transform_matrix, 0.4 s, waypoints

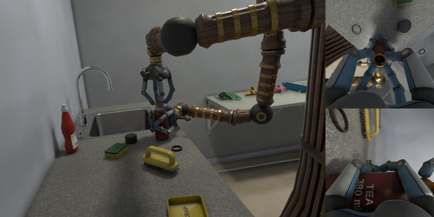R 656 -148 89, 50 86 0, 61 -35 71, 4, tips 0 -12 169, 13 -2 169, 0 12 169, -13 -1 169. L 625 -201 193, 0 0 -100, 97 26 0, 41, tips 0 31 178, 32 0 178, 0 -30 178, -30 0 178. Camera 555 894 453, 5 -96 -26, -100 -3 -7
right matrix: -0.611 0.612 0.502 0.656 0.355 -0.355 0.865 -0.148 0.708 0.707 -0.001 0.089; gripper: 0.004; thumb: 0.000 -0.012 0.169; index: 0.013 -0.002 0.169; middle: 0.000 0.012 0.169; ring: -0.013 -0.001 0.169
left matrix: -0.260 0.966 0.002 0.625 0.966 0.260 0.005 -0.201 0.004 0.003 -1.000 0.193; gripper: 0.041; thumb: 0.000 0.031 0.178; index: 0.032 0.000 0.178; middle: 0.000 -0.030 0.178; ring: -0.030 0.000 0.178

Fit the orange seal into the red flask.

right matrix: -0.607 0.616 0.502 0.655 0.356 -0.355 0.865 -0.148 0.710 0.704 -0.004 0.089; gripper: 0.000; thumb: -0.004 0.009 0.154; index: -0.005 0.007 0.159; middle: 0.013 -0.003 0.160; ring: 0.008 -0.017 0.156
left matrix: -0.260 0.966 0.002 0.625 0.966 0.260 0.006 -0.201 0.005 0.003 -1.000 0.191; gripper: 0.055; thumb: 0.000 0.038 0.179; index: 0.037 0.000 0.179; middle: 0.000 -0.037 0.179; ring: -0.037 0.000 0.179
